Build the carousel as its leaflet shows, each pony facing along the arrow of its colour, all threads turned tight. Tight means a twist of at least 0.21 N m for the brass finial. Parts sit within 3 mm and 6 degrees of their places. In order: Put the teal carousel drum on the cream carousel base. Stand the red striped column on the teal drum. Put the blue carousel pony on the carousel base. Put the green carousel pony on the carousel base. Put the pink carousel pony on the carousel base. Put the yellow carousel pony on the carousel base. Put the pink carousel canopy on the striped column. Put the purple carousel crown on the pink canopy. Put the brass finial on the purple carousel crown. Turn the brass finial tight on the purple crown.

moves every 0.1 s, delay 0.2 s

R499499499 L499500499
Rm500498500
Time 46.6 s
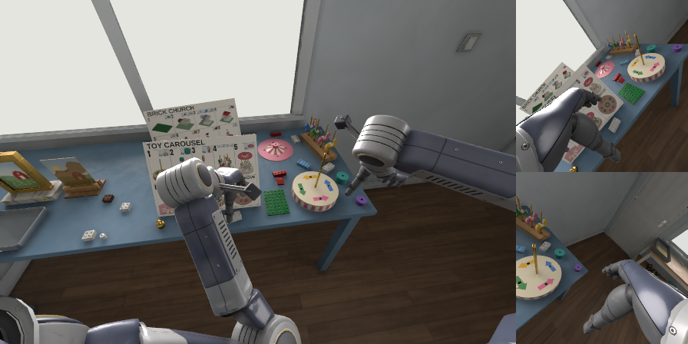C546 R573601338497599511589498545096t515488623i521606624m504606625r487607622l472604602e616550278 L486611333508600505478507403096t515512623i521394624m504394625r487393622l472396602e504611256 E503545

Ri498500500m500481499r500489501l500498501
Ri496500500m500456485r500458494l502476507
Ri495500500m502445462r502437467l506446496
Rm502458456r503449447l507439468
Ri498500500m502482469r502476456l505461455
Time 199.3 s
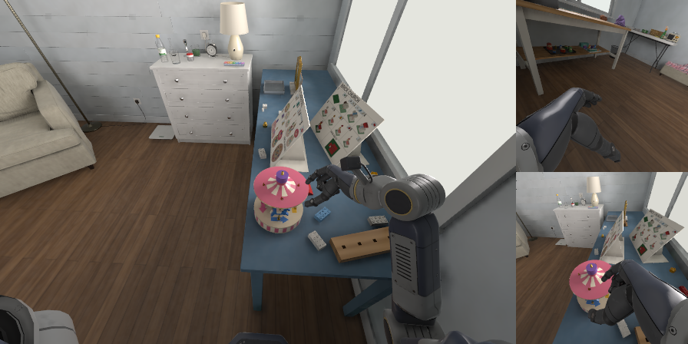C546 R536605335440579511517500598041t515508624i515585626m507543574r490540566l479539560e579629261 L392711238435565541553500585096t515512623i521394624m504394625r487393622l472396602e415618208 E503545

hold
hold
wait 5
B501503498
B502511493
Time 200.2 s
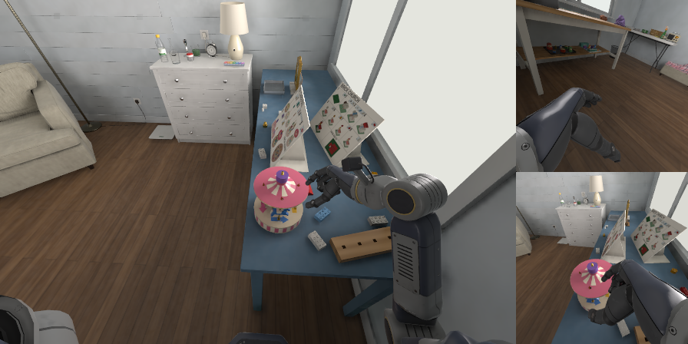C546 R536605334440579510516500599041t515508624i515585626m507543574r490540566l479539560e579629261 L392711238435565541553500585096t515512623i521394624m504394625r487393622l472396602e415618208 E503545

R499500500 B504522484
B507534476
B510545469
B512553464
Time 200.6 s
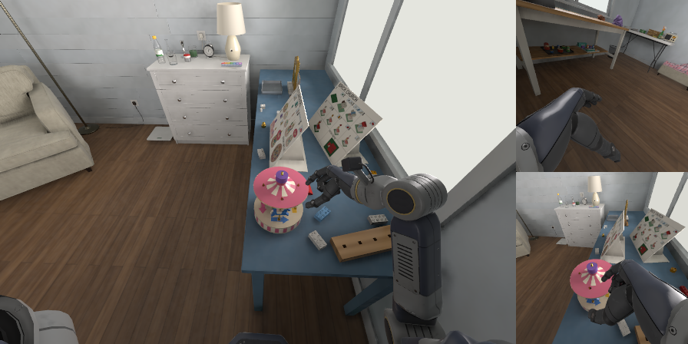C546 R535605334439579510516500599041t515508624i515585626m507543574r490540566l479539560e577629261 L391710238435564541553500585096t515512623i521394624m504394625r487393622l472396602e413618209 E503545

B513558460
B514561457
B515563456
B515562457
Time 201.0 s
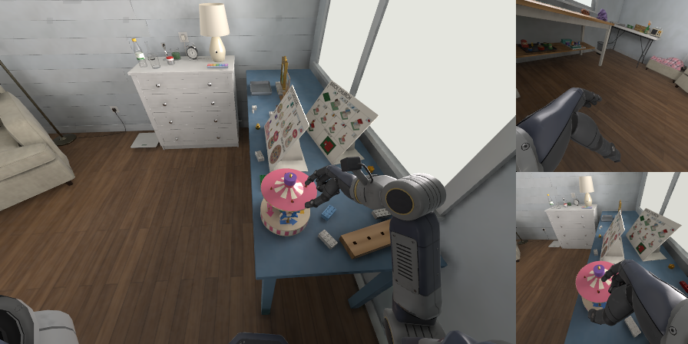C546 R536605334440579510516500599041t515508624i515585626m507543574r490540566l479539560e576629261 L392711238435565541553500585096t515512623i521394624m504394625r487393622l472396602e411618211 E503545

B514558459
B512552463
B510545468
B507536475
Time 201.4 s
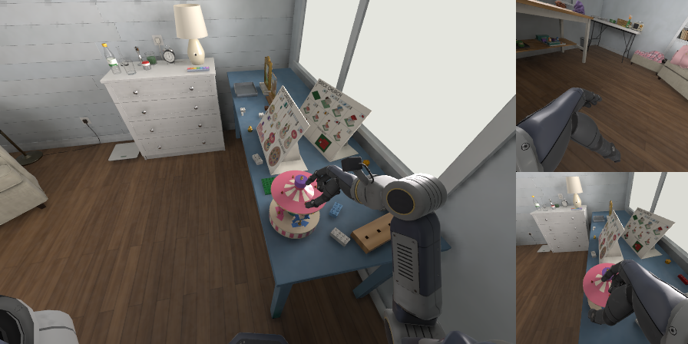C546 R536605334440579510516500599041t515508624i515585626m507543574r490540566l479539560e578629261 L393711238436565541553500585096t515512623i521394624m504394625r487393622l472396602e413618210 E503545

B505525482
B503513491
B502506496
B506509493
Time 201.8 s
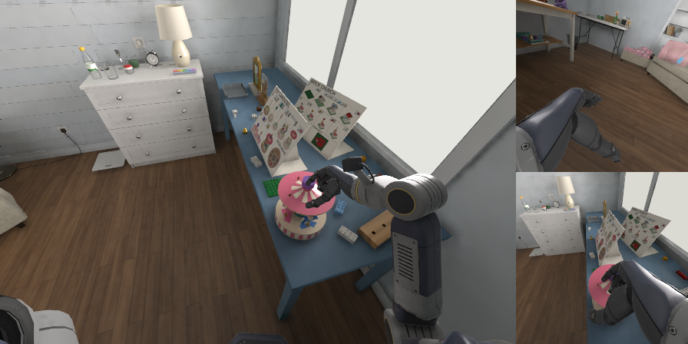C546 R537605334440579510516500599041t515508624i515585626m507543574r490540566l479539560e580629261 L393711238436565541553500585096t515512623i521394624m504394625r487393622l472396602e416618208 E503545

B512519485
B519531477
B525540471
B530547465
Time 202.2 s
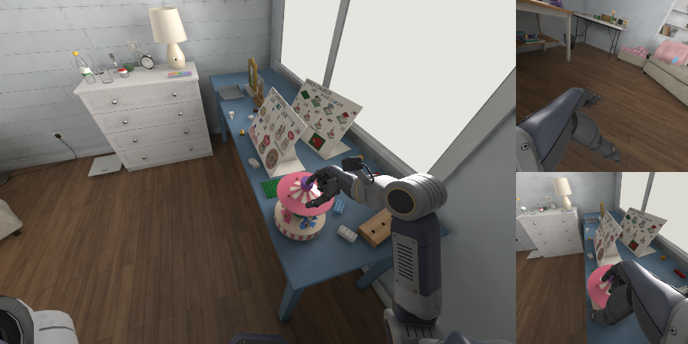C545 R535605335439579510516500599041t515508624i515585626m507543574r490540566l479539560e575629263 L391710239435564541553500585096t515512623i521394624m504394625r487393622l472396602e410618212 E503545

B533551462
B535553460
B535553459
B534551460
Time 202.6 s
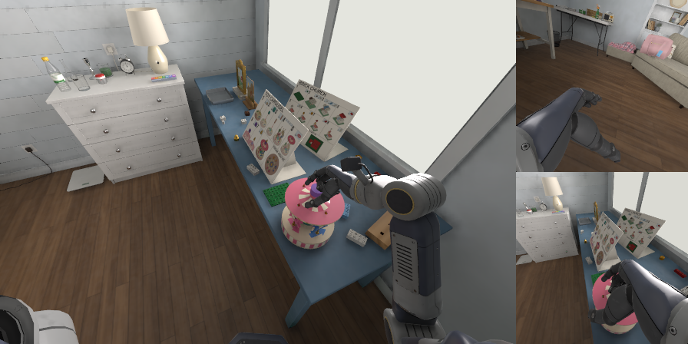C546 R536605334440579510516500599041t515508624i515585626m507543574r490540566l479539560e579629261 L393711238436565541553500585096t515512623i521394624m504394625r487393622l472396602e415618209 E503545

B531547463
B527541468
R502499498 B522534474
B516525481
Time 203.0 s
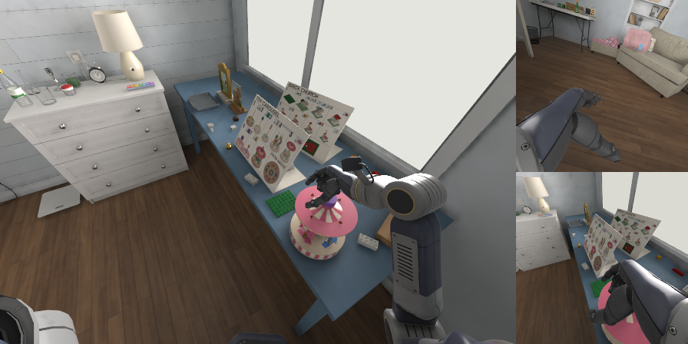C546 R536605334440579510516500599041t515508624i515585626m507543574r490540566l479539560e578629261 L393711238436565541553500585096t515512623i521394624m504394625r487393622l472396602e414618210 E503545

B509515488
B504506495
B505507495
B512515488
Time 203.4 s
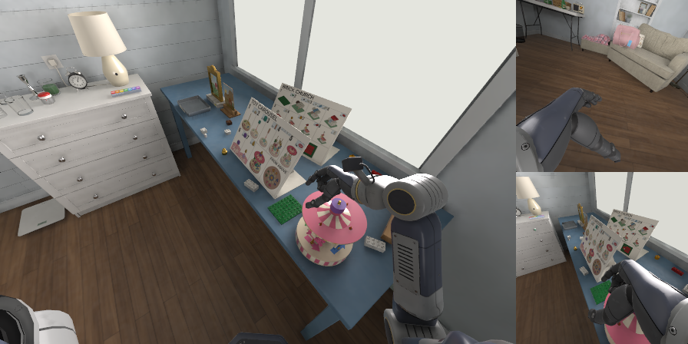C546 R536605334440579510516500599041t515508624i515585626m507543574r490540566l479539560e580629260 L393711237436565541553500585096t515512623i521394624m504394625r487393622l472396602e416618207 E503545

B521525479
B528533471
B534540466
B538545462
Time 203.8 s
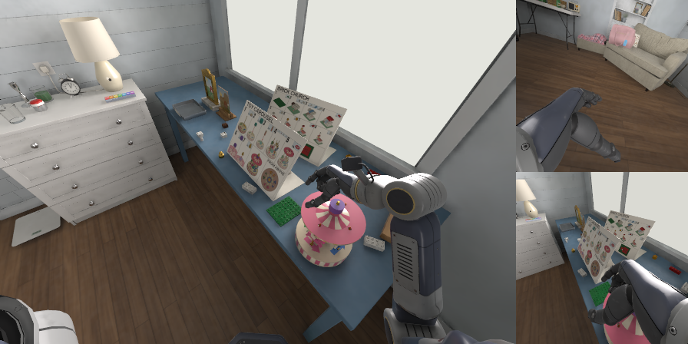C545 R535604335439579510516500599041t515508624i515585626m507543574r490540566l479539560e577629263 L391710239435564541553500585096t515512623i521394624m504394625r487393622l472396602e413618210 E503545

B541548459
B541549457
B541548458
B539545461
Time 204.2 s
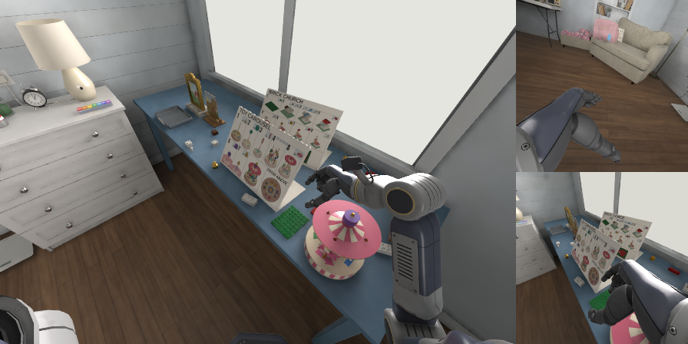C546 R536605334440579510516500599041t515508624i515585626m507543574r490540566l479539560e577629263 L392711238435564541553500585096t515512623i521394624m504394625r487393622l472396602e412618213 E503545

B535540465
B529534470
B522527476
B515518484
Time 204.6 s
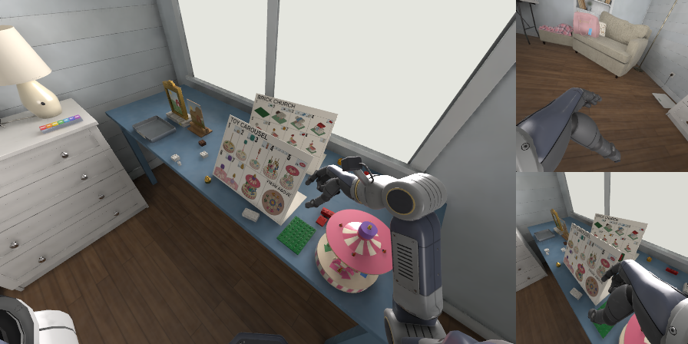C546 R536605334440579510516500599041t515508624i515585626m507543574r490540566l479539560e579629261 L393711237436565541553500585096t515512623i521394624m504394625r487393622l472396602e414618210 E503545

B507509492
B503506496
B505512492
B511523484
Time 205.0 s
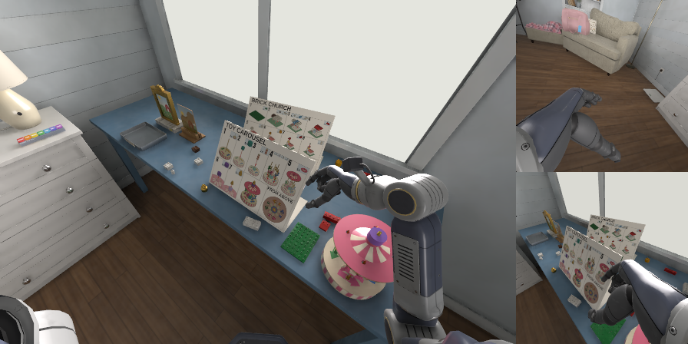C546 R536605334440579510516500599041t515508624i515585626m507543574r490540566l479539560e579629260 L393711237436565541553500585096t515512623i521394624m504394625r487393622l472396602e415618208 E503545

B517534476
B522544470
B525551465
B528555461
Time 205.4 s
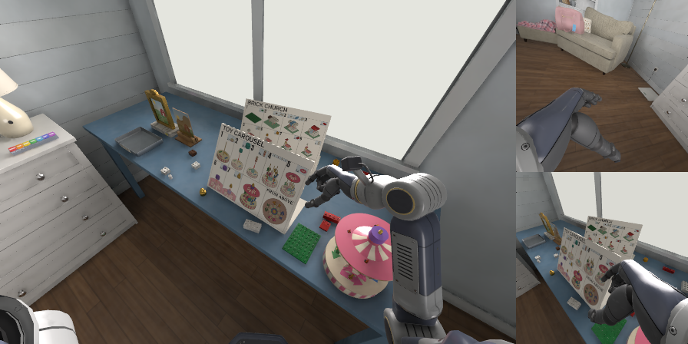C546 R535605335440579510516500599041t515508624i515585626m507543574r490540566l479539560e575629263 L392711238435564541553500585096t515512623i521394624m504394625r487393622l472396602e411618212 E503545

B529556459
B529556459
B528554461
B526550465
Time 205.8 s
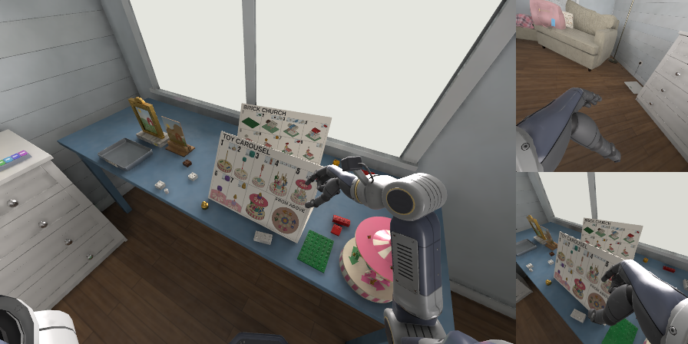C546 R536605334440579510516500599041t515508624i515585626m507543574r490540566l479539560e579629262 L393711238436565541553500585096t515512623i521394624m504394625r487393622l472396602e415618209 E503545

B522543469
B517535475
B512526482
B507515489
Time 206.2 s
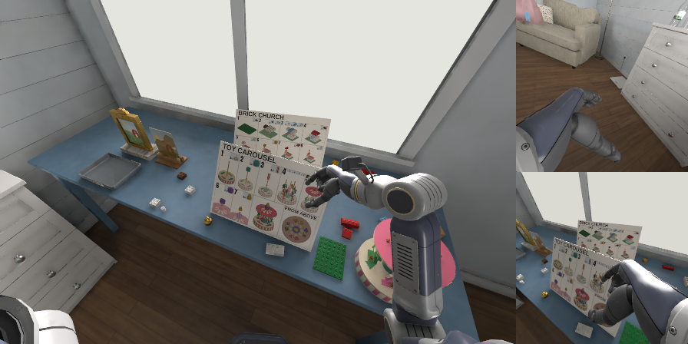C546 R536605334440579510516500599041t515508624i515585626m507543574r490540566l479539560e579629261 L393711238436565541553500585096t515512623i521394624m504394625r487393622l472396602e415618209 E503545

B503506495
B502508495
B504519488
B507533480
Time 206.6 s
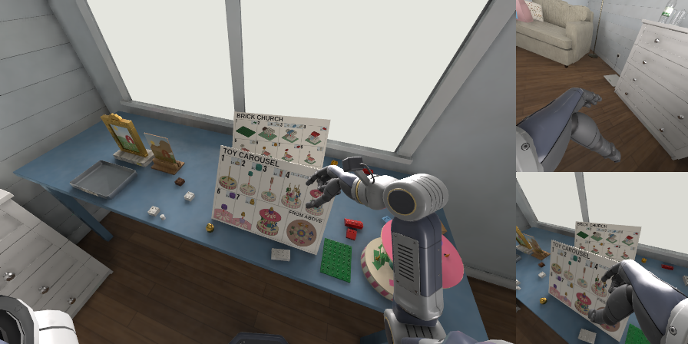C546 R536605334440579510516500599041t515508624i515585626m507543574r490540566l479539560e580629260 L393711238436565541553500585096t515512623i521394624m504394625r487393622l472396602e416618208 E503545

B510544473
B512552468
B514557465
B515561462
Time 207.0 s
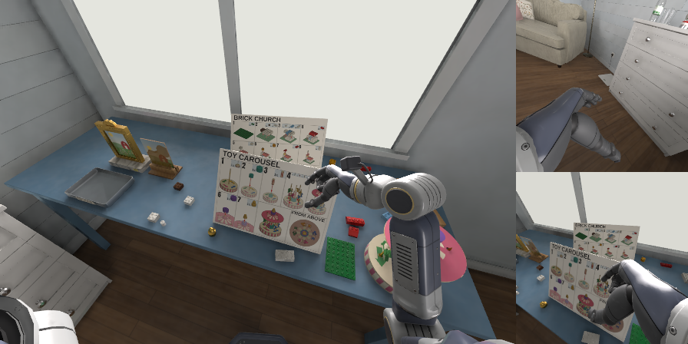C546 R535605334440579510516500599041t515508624i515585626m507543574r490540566l479539560e576629262 L392711238435564541553500585096t515512623i521394624m504394625r487393622l472396602e411618211 E503545

B516562461
B516561461
B515557464
B513552467
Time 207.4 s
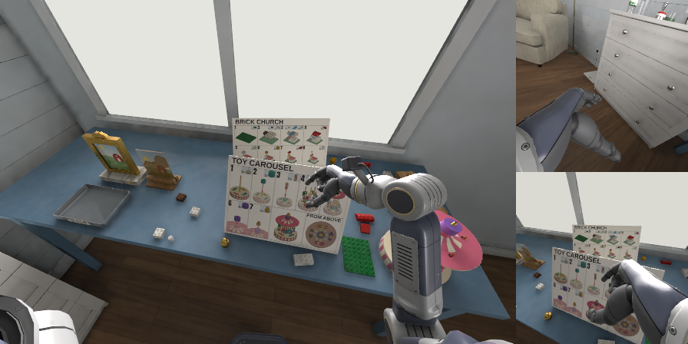C546 R536605334440579510516500599041t515508624i515585626m507543574r490540566l479539560e579629261 L392711238435564541553500585096t515512623i521394624m504394625r487393622l472396602e415618209 E503545

B510544472
B508535478
B505524485
B503512492
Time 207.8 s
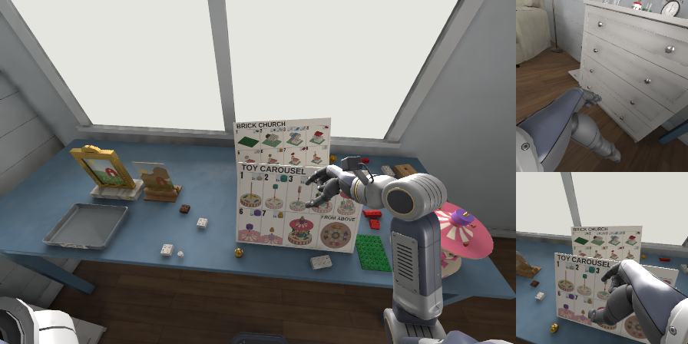C546 R536605334440579510516500599041t515508624i515585626m507543574r490540566l479539560e579629261 L393711238436565541553500585096t515512623i521394624m504394625r487393622l472396602e415618209 E503545

hold
hold
hold
hold
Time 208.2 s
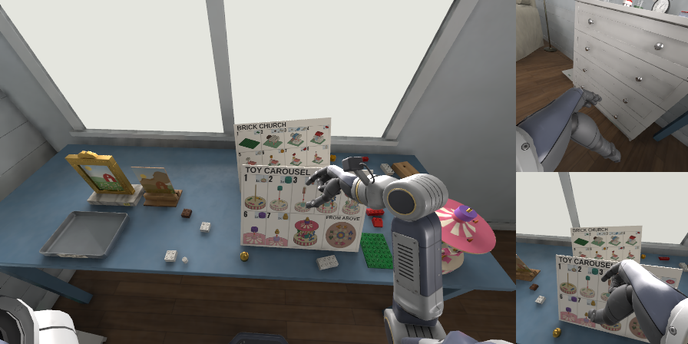C546 R536605334440579510516500599041t515508624i515585626m507543574r490540566l479539560e580629261 L393711238436565541553500585096t515512623i521394624m504394625r487393622l472396602e416618208 E503545

hold
hold
hold
hold
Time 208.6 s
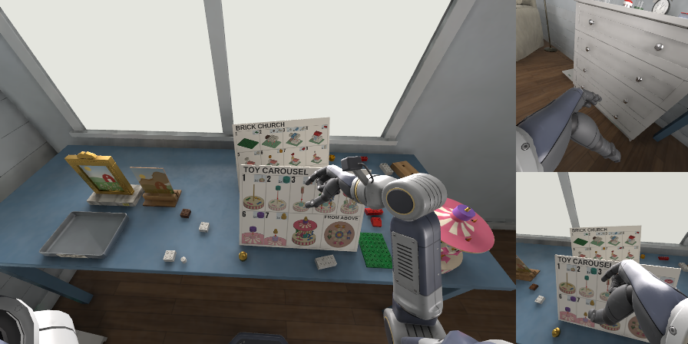C546 R536605334440579510516500599041t515508624i515585626m507543574r490540566l479539560e579629261 L393711238436565541553500585096t515512623i521394624m504394625r487393622l472396602e415618208 E503545

E497501
E479504
E450510
E423516
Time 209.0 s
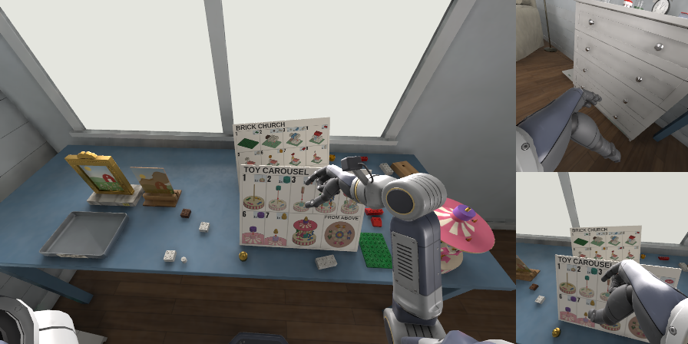C546 R535605335440579509515500599041t515508624i515585626m507543574r490540566l479539560e579629262 L392711237435565540553500585096t515512623i521394624m504394625r487393622l472396602e415618208 E503545

E412518
E424516
hold
hold
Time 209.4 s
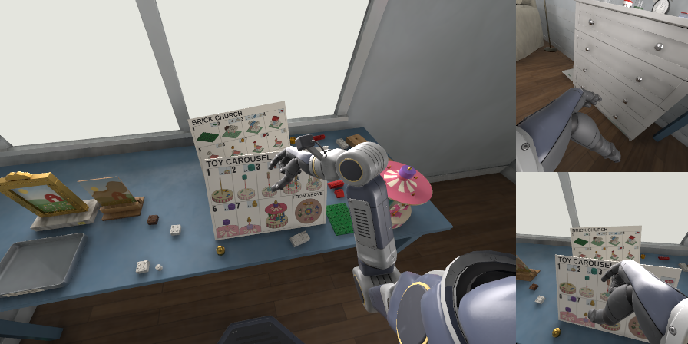C549 R507604340439579493489500599041t515508624i515585626m507543574r490540566l479539560e568628281 L394710209427565522529500596096t515512623i521394624m504394625r487393622l472396602e423617187 E488548

hold
hold
hold
hold
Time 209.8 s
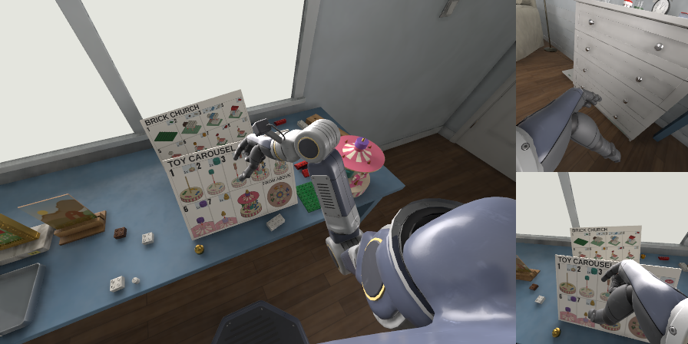C551 R489603340441579484473500596041t515508624i515585626m507543574r490540566l479539560e558627292 L399709193424565510513500599096t515512623i521394624m504394625r487393622l472396602e431616175 E478550

hold
R497503497501496499500
R493506494501491497500
R491509492501487496500
R489511491502484495500
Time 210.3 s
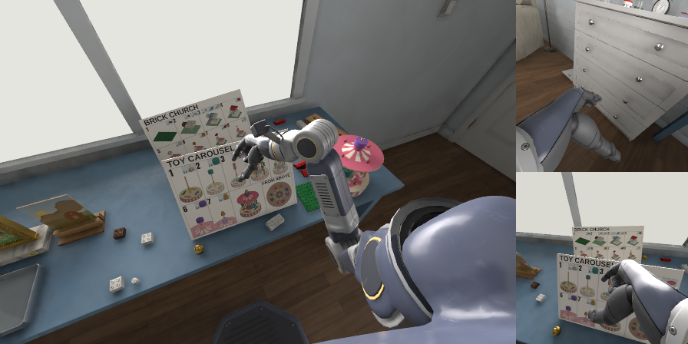C551 R487604339444581481467500594041t515508624i515585626m507543574r490540566l479539560e558627292 L399709192424565510513500599096t515512623i521394624m504394625r487393622l472396602e431616175 E478550

R488512491503483495500
R487513490503483495500
R487513489504483495500
R487512489504483495500
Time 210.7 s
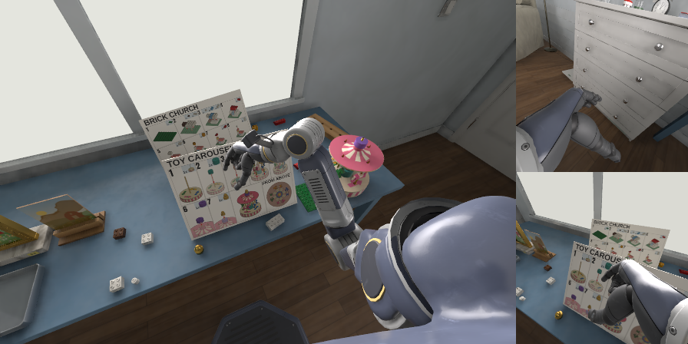C551 R483609335455585472448500585041t515508624i515585626m507543574r490540566l479539560e558626294 L399709192424565510513500599096t515512623i521394624m504394625r487393622l472396602e431616175 E478550

R488512490504483496500
R488513489504483496500
R487513489505483496500
R487512489505483496500
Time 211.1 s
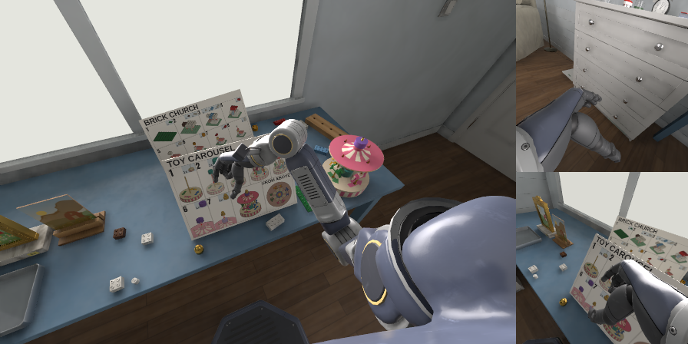C551 R477616330471590467425500566041t515508624i515585626m507543574r490540566l479539560e557624297 L399709192424565510513500599096t515512623i521394624m504394625r487393622l472396602e431616175 E478550

R488512489505483497500
R488512488506483498500e499496507
R488513488506483498500
R488513489506483498500
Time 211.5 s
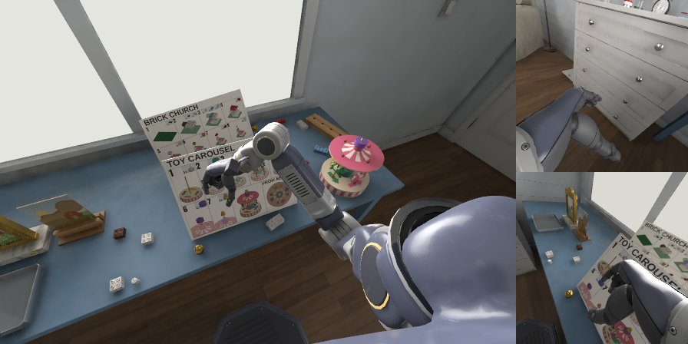C551 R472621326483593468412500547041t515508624i515585626m507543574r490540566l479539560e555623299 L399709192424565510513500599096t515512623i521394624m504394625r487393622l472396602e431616175 E478550

R488513488506483498500
R488512488506483499500
R488512488506483499500
R488513488506483499500
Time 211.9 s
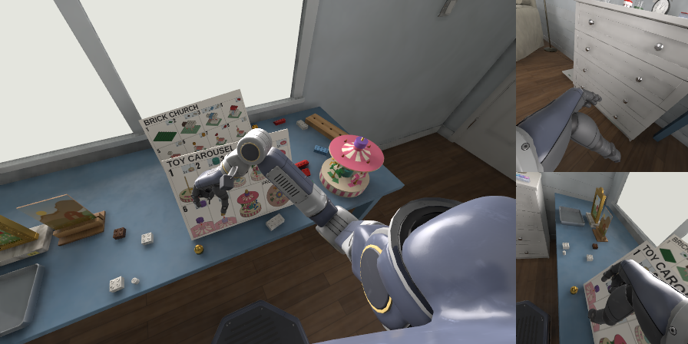C551 R466628321495597474402500520041t515508624i515585626m507543574r490540566l479539560e553621303 L399709192424565510513500599096t515512623i521394624m504394625r487393622l472396602e431616175 E478550

R488513488506483500500
R488512488506483501500
R489512488506483501500
R489513487506483501500
